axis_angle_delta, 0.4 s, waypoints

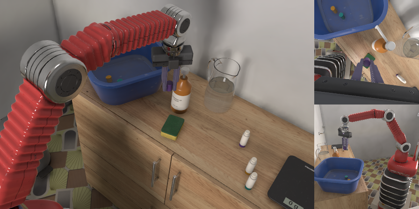R 445 -494 190, 6 -4 -100, 0 -100 4, 24. Camera -373 -304 931, 70 -13 -71, -12 -99 6

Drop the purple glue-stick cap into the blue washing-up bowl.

position: 7.1 6.7 1.6; rotation: -0.37 -0.93 -0.03 1.6; gripper: 0.0
